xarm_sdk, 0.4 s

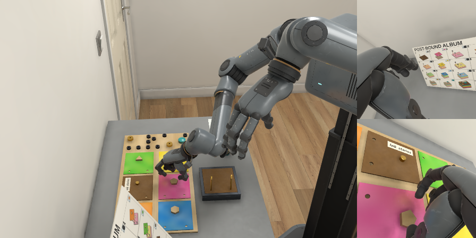R 520 -352 885, 0 1 -100, 41 -91 -1, 27, tips 17 16 107, 27 76 109, 6 44 75, -13 40 67. L 604 59 1367, 0 0 -100, -100 0 0, 96, tips 17 13 122, 29 -106 123, 6 -107 125, -18 -107 121. Base. Camera 1103 476 1858, -49 -66 -58, -79 61 -3
right.set_servo_cartesian([519.7, -352.1, 885.5, -179.5, -0.4, 24.2])
right.set_gripper_position(240)
right.move_thumb(17.5, 16.1, 107.4)
right.move_index(26.6, 75.9, 108.9)
right.move_middle(5.6, 43.6, 75.1)
right.move_ring(-13.1, 40.1, 66.8)
left.set_servo_cartesian([603.6, 59.3, 1367.0, 180.0, 0.0, -90.0])
left.set_gripper_position(850)
left.move_thumb(16.9, 12.6, 122.0)
left.move_index(29.1, -106.0, 123.5)
left.move_middle(5.6, -106.9, 124.6)
left.move_ring(-18.0, -107.0, 121.0)
base.move(0.0, 0.0, 0.0)

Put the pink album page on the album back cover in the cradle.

right.set_servo_cartesian([516.7, -353.7, 876.6, -179.5, -0.4, 24.3])
right.set_gripper_position(243)
right.move_thumb(17.7, 16.0, 106.9)
right.move_index(26.6, 76.0, 109.0)
right.move_middle(5.6, 43.6, 75.2)
right.move_ring(-13.1, 40.1, 66.9)
left.set_servo_cartesian([603.6, 59.5, 1367.0, 180.0, 0.0, -90.0])
